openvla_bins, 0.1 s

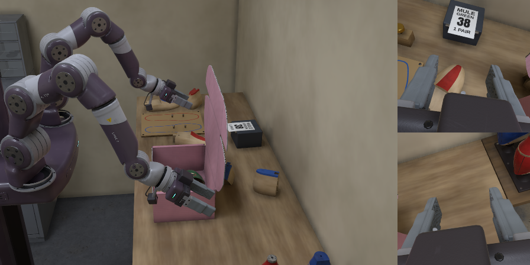R 28 190 1199, 84 47 25, -1 48 -88, 64. L -49 -125 1785, 83 38 41, 22 45 -86, 64. Base. Camera 949, 0 -88 -47

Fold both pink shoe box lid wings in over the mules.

130 124 131 128 121 116 174 130 128 124 129 142 127 172 128 128 128
